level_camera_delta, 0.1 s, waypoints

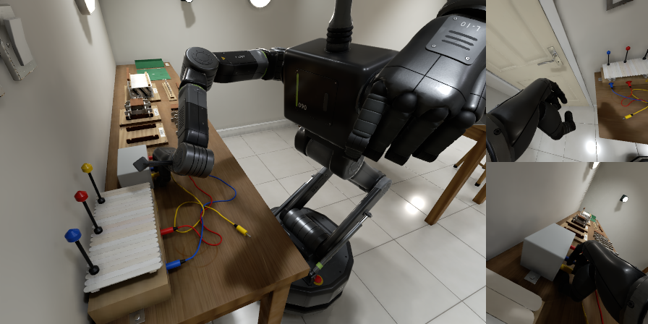R -237 429 537, -41 90 16, -42 -34 84, 9, tips 17 30 107, 18 64 108, 7 43 70, -10 41 61, -22 40 55. L 130 138 221, -17 97 15, 65 0 76, 8, tips 17 -30 107, 18 -63 108, 6 -43 74, -10 -40 66, -21 -39 60. Base. Camera 450, 1 57 82, 100 -2 0

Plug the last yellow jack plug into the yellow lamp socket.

R510480500500500500499t499500499i499500500m500501504r500500501l501500504 L500500500500499500501t499501500i500500500m500500499r500500499l500500500 B500500500
